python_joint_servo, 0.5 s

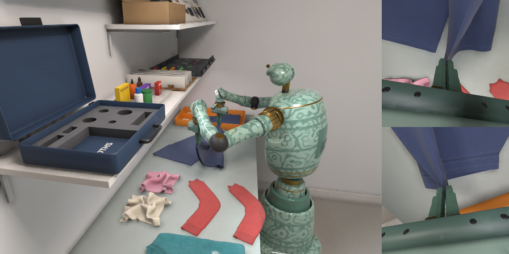R joints 85 6 -61 78 122 -144 17, 550 -15 919, 1 0 -100, 98 22 1, 5. L joints 69 72 -42 115 141 -139 13, 436 383 948, -1 0 -100, -98 -20 1, 2. Torso joints 237. Base. Camera -383 1486 1606, 57 -72 -38, -78 -62 0
right.servo_j([1.482, 0.097, -1.065, 1.356, 2.133, -2.512, 0.298])
right.gripper.move(0.005)
left.servo_j([1.200, 1.256, -0.739, 2.015, 2.454, -2.419, 0.234])
left.gripper.move(0.002)
torso.move(0.237)
base.move(0.000, 0.000, 0.000)

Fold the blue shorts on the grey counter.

right.servo_j([1.548, 0.112, -1.089, 1.385, 2.211, -2.525, 0.351])
right.gripper.move(0.002)
left.servo_j([1.280, 1.274, -0.759, 2.027, 2.534, -2.465, 0.280])
left.gripper.move(0.001)
torso.move(0.220)
base.move(0.000, 0.000, -0.001)
